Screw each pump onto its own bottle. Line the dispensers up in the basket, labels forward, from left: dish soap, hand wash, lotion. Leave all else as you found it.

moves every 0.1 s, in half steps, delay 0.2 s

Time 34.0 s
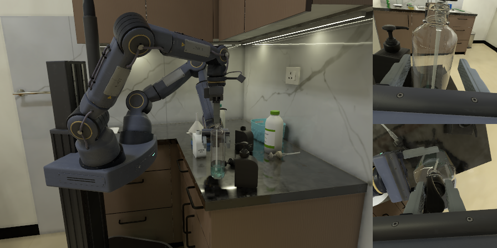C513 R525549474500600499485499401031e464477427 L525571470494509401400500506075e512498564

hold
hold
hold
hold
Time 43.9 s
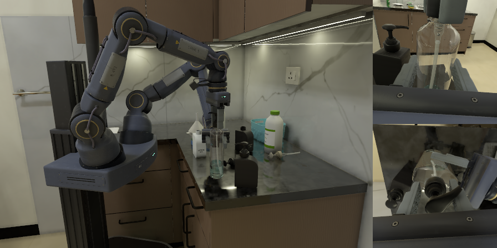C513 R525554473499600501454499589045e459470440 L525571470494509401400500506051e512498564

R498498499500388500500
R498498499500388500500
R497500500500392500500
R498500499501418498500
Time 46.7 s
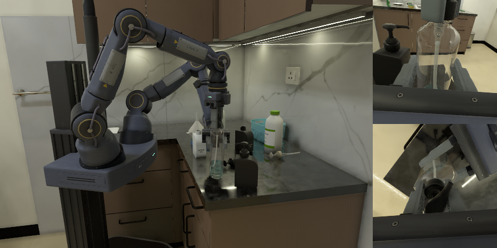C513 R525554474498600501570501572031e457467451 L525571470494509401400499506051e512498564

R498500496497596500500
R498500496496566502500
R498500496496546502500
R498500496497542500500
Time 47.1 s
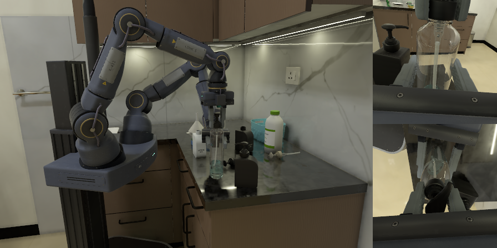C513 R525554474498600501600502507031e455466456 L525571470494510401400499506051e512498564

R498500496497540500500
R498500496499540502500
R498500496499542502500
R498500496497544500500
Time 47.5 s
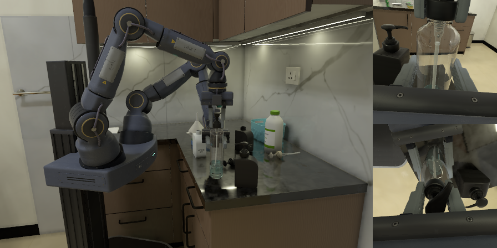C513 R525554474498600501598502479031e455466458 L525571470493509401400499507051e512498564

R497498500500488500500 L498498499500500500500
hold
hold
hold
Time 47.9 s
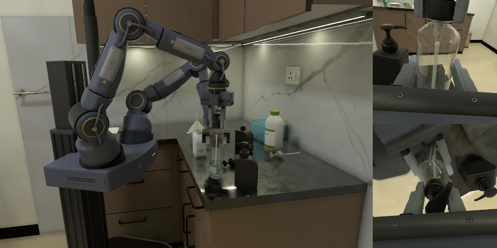C513 R525554474498600501594502465031e455466459 L525571469493509401400499507051e512498564

hold
R497500500500504500500
R497500500500514500500
R498498499500520500500
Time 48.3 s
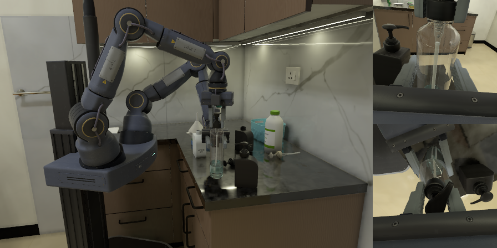C513 R525554474498600501595502470031e455466459 L525571470494509401400499506051e512498564

R498498499500522500500 L498498499
hold
hold
R498498499501508498500
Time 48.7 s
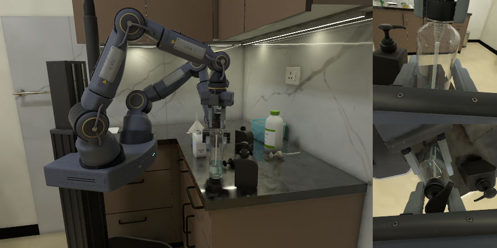C513 R525554474498600501592503462031e455466459 L525571470489509401401498511051e512498563

hold
hold
L500498500500492500526
hold
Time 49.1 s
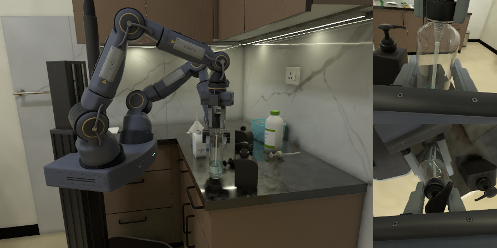C513 R525554474498600501592503461031e455466459 L525571470489510401401499510051e512498563

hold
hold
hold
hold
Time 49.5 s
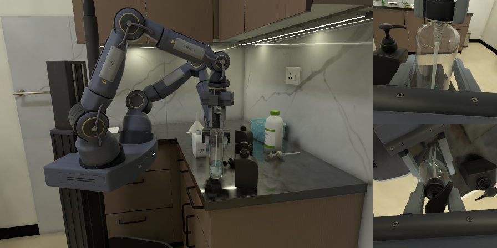C513 R525554474498600502591502458031e455466459 L525571470491510401400498508073e512498564

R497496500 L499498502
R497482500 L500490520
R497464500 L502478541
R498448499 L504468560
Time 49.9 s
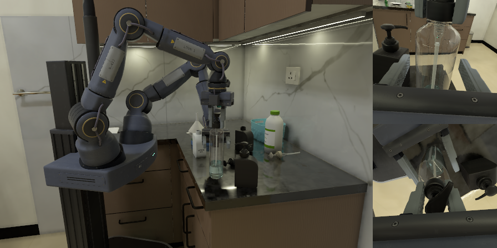C513 R525554474498600501591502458031e455466459 L525571470493509401400499507077e512498564

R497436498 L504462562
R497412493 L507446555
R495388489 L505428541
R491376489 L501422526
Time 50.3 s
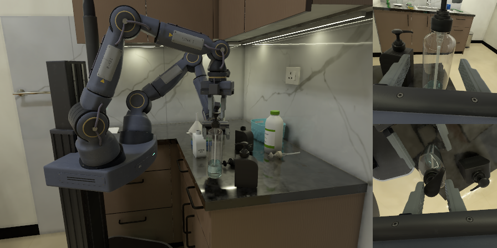C513 R525540473498600502591502458024e451464458 L527562483493510401400498507077e504489572

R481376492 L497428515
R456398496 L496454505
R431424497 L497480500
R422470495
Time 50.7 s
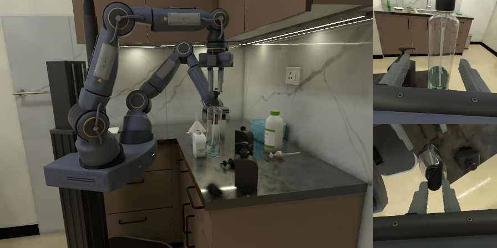C513 R521516472498600502591502459021e445462455 L527549487493510401400499507077e494480574

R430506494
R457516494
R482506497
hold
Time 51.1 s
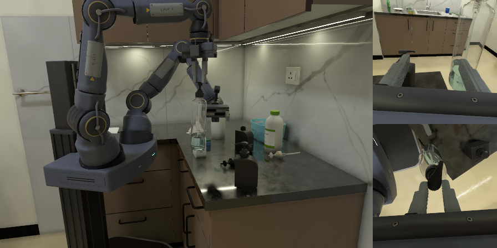C513 R508514471498600502591502459021e433458449 L527549487493510401400499507077e494480574

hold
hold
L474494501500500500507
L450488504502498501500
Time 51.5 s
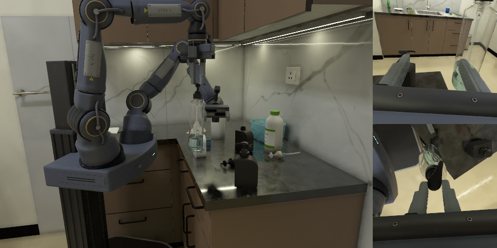C513 R508514471498600501591502459021e433458449 L527549487493510401400499507077e494480574

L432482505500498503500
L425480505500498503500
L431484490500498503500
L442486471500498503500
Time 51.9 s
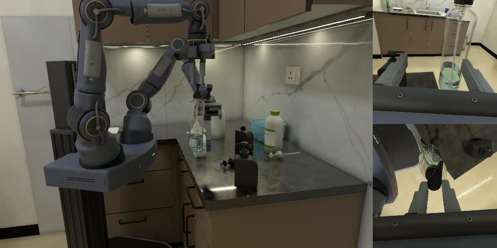C513 R508514471498600502591502459021e433458449 L515546488494510401400497506084e487475576

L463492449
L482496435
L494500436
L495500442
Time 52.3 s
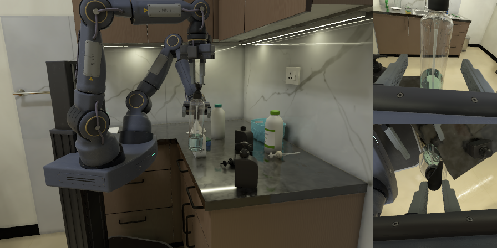C513 R508514471498600501591502459021e433458449 L507544479495510401400496505084e486473574

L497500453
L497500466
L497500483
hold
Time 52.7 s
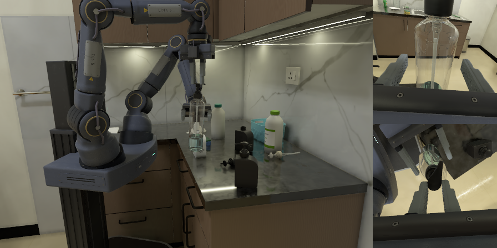C513 R508514471498600502591502459021e433458449 L506544469495510401400495505084e490475570

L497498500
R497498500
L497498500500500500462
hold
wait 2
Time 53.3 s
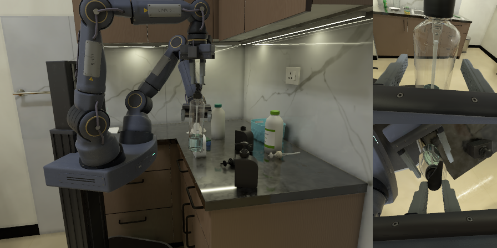C513 R508514471498600502591502459022e433458449 L506544468495510401400495505077e491475568

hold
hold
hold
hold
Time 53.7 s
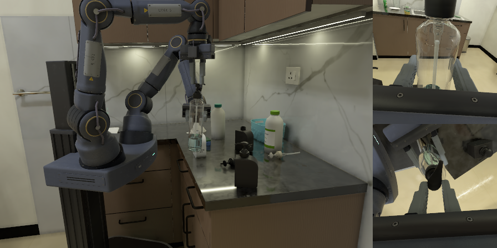C513 R508514471498600502591503459022e433458449 L506544468495510401400495505051e491475568

R497498500500500500527 L497498500501500498493
L497498500501500498504
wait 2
R498500499 L498498499500500500500
hold
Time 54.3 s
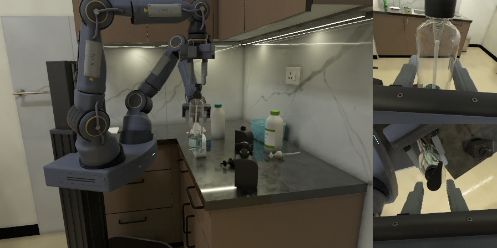C513 R508514471498600502591503459043e433458450 L506544468495511401400496505051e490475568

R497508500
R496524505501502506500
R495538506501502508500
R496546505
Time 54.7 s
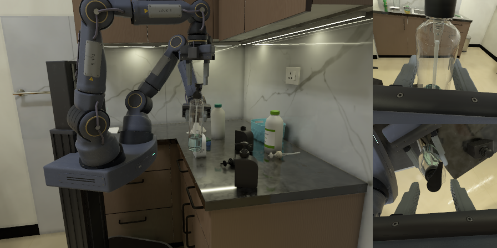C513 R508516471496600502591504458049e434458450 L506544468495511401400496505051e490475568

R494546501
R494544501
R494534501
hold
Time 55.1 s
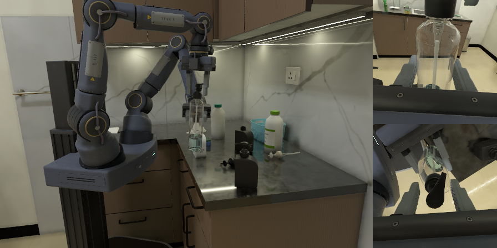C513 R507526472494600502590507458049e436459450 L506544468495511401400496505051e490475568

R497502500
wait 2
R498500499500500500460
R498500499500500500460
R497498500500500500460
R497498500
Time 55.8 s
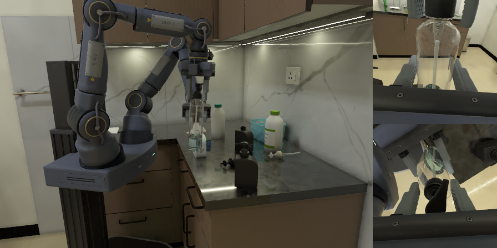C513 R507528472494600502590507458049e436459450 L506544468495511401400496505051e490475568

R497498500500500500463
hold
hold
hold
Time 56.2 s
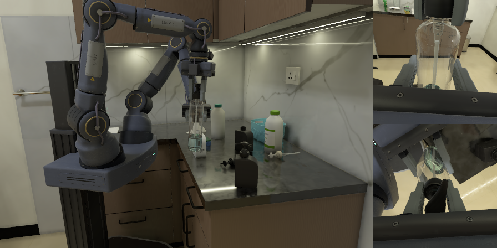C513 R507528472494600502590507458031e436459451 L506544468495511401400496505051e490475568

hold
hold
hold
L497498500500500500529
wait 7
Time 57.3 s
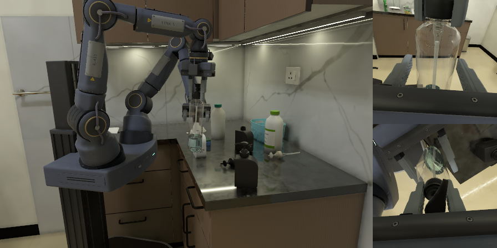C513 R507528472494600502590507458031e436459451 L506544468495511401400496505080e490475568

R498468499 L499500512
R498416499 L500500534
R497406500 L501498557
R496440502 L502498576
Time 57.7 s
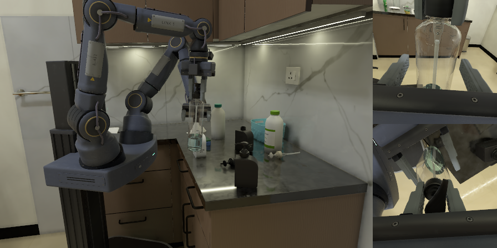C513 R507524472494600502590507458031e435459450 L506544470495511401400496505080e489474570

R497484500500500500500 L499490580
L491474580
L483442562
L480404538
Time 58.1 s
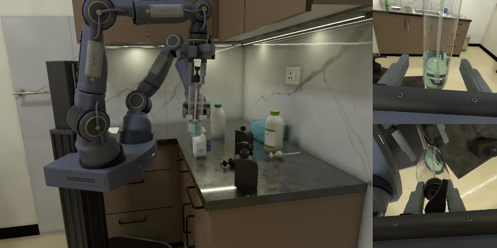C513 R507514472494600502590507458031e435459450 L507543485495511401400495504080e480471577

L490396507
L511420478
L522454469
L516480482
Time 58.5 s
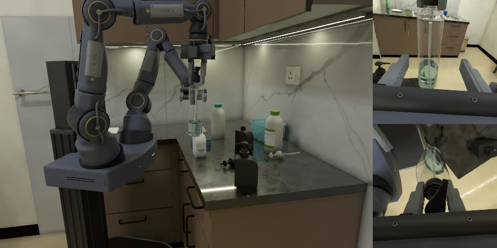C513 R507514472494600502590506458031e435459450 L504526491495511401400496504080e461463579

hold
hold
hold
hold
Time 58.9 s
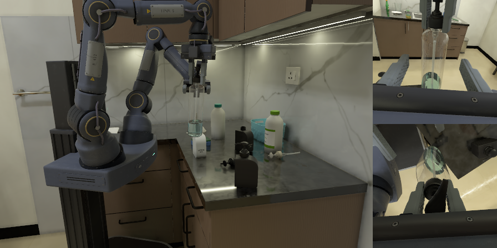C513 R507514472494600502590507458031e435459450 L508522488495511401400495505080e462464579

hold
L498500499
hold
hold
hold
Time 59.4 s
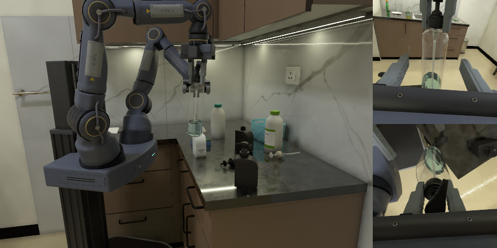C513 R507514472494600502590506458031e435459450 L508522488495511401400495505080e462464579

B500500503
B500499510
B500497522
B499496534
B499494545
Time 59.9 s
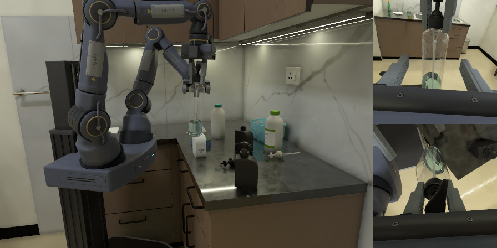C513 R508514474494600502592506460031e437459451 L508522490498511401400496502080e460464580

B499493555
B500492563
B500492571
R497498500 B500491576
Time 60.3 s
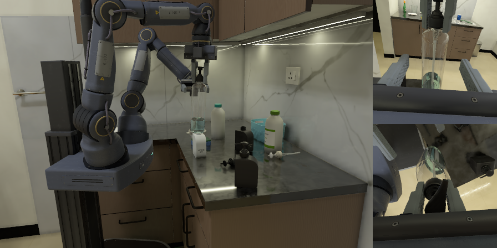C513 R511514486494600501597506475031e444459452 L509522502513511401401496487080e448464584

B499491580
B499490581
B499490582
B500490579
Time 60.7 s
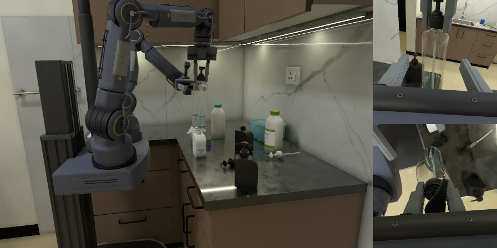C513 R512514506494600500600506497031e455459457 L506522520535511407407496465080e428464586

B500491578
B499492572
B499492566
B499493556
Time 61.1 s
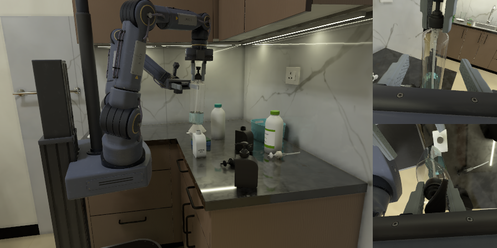C513 R510514524494600498598507519031e464459464 L500522537555511417417495445080e410464584

B500494547
B500496536
B500497524
B500499512
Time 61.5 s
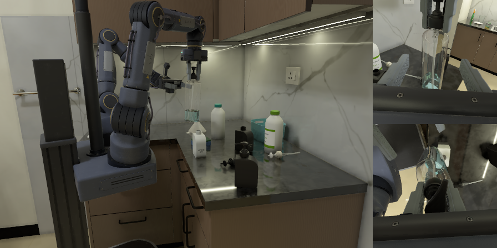C513 R505514535494600497594506533031e469459469 L494522546566511425425496434080e398464580

hold
hold
R518506483500472500500
R537514466500440500500
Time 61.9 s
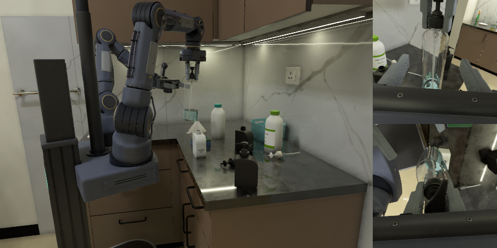C513 R505514536494600497593506535031e469459470 L493522548567511427427496432080e397464579

R553522451500416500500
R559524447502406498500
R564526444502398498500
R566526443500396500500
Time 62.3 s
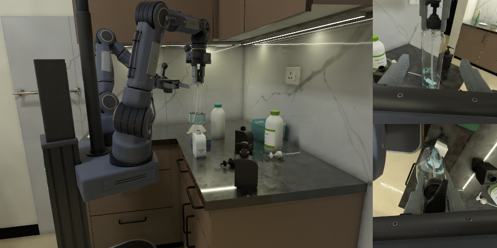C513 R515519528497600495563506578031e473459465 L493522548567511427427496432080e397464579

R568528441500396500500
R566528441500396500500
R564526444502394500500
R559526449500394500500
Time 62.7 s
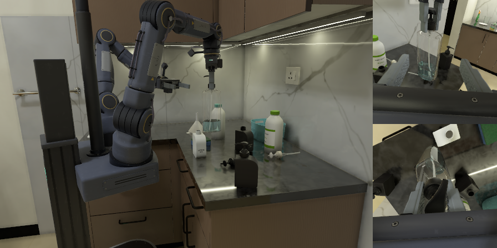C513 R529525516500600496494504600031e478460459 L494522548567511427427496432080e397464579

R559526449500394500500
R559524451500396500500
R561524448500398502500
R561524448500396502500
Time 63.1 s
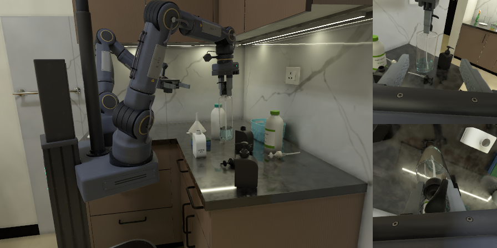C513 R542531506502600498427503569031e482462455 L494522548567511427427496432080e397464579

R559526449500394500500
R557524449500396500500
R559526449498396500500
R563526446498396500500
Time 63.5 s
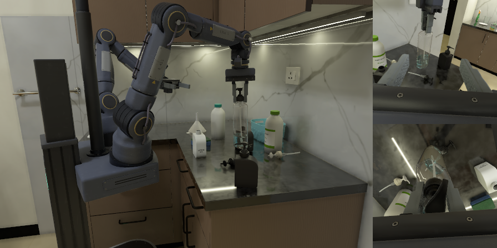C513 R554536495502600500400502502031e488464453 L494522548567511427427496432080e397464579

R563526446498396500500
R564528442498394500500
R562528444498396500500
R562528444498396500500
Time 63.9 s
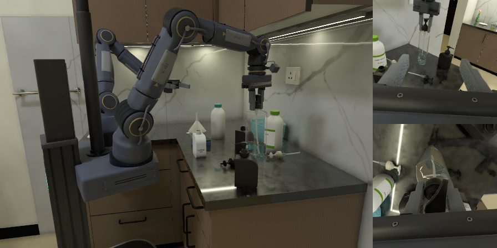C513 R568543484500600501425501434031e497469452 L494522548567511427427496432080e397464579

R555526451498398500500
R550528456498406500500
R532530471500440500500
R516530485500476500500
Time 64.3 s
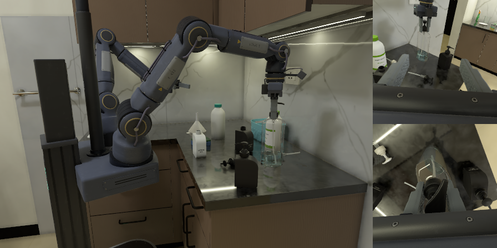C513 R580549474500600500487500401031e507477450 L494522548567511427427496432080e397464579

R503524495
R498520498
hold
R498502500
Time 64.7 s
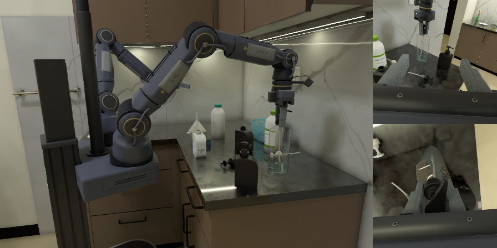C513 R582555472499600500497500400031e509479449 L494522548567511427427496432080e396464579

hold
hold
hold
hold
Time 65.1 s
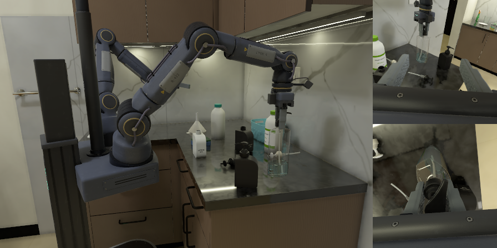C513 R583556472499600500497500400031e510479449 L494522548567511427427496432080e397464579

R496496501
R496496503
hold
hold
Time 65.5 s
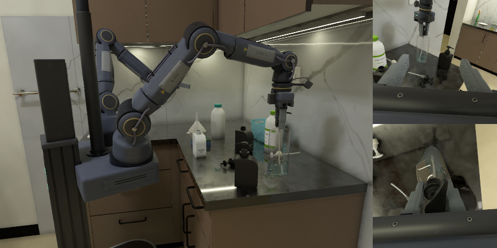C513 R582556472499600500497500400031e509479449 L494522548567511427427496432080e397464579

hold
hold
hold
R498500500
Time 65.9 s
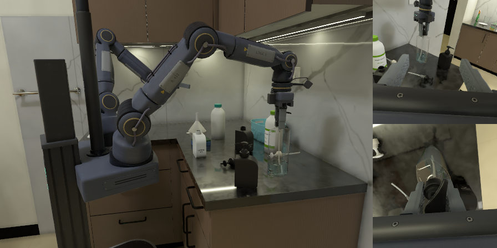C513 R582556472499600500497500400031e509479449 L494522548567511427427496432080e397464579

hold
R496502499
R498496500
hold
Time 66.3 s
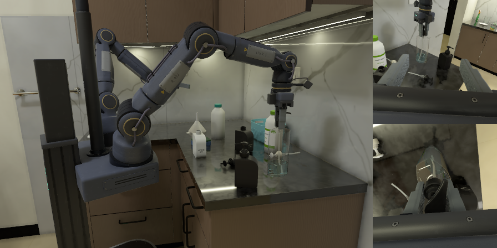C513 R582556472500600500497500400031e510479449 L494522548567511427427496432080e397464579

hold
hold
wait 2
R496498501500500498516
hold
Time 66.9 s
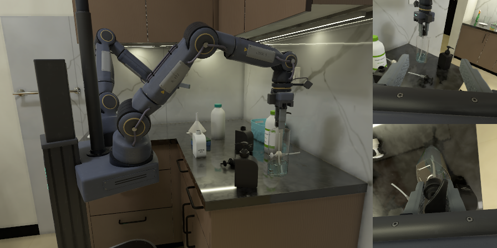C513 R582556472499600500497500400031e510479449 L494522548567511427427496432080e397464579

hold
hold
hold
hold
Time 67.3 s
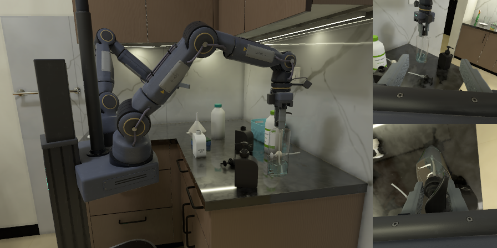C513 R582556472500600500497500400042e509479449 L494522548567511427427496432080e397464579

R498492498
R498470498
R498446500
R498426500
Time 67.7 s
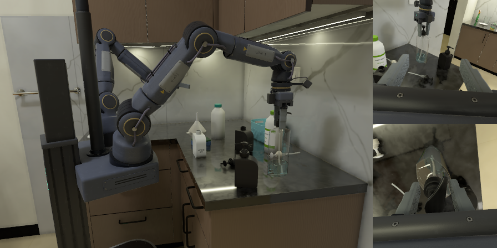C513 R582554472500600500497500400047e509478449 L494522548567511427427496432080e397464579

R492430501502506500500
R472460504504522501500
R449504508505542503500
R427552513507560503500
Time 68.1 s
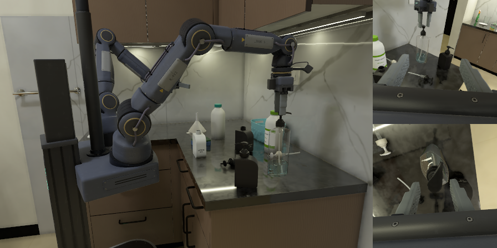C513 R580541473500600501491501400047e505476449 L494522548567511427427496432080e397464579

R420584516509572503500
R418598519509584505500
R428588529509592509500
R449554552512598510500
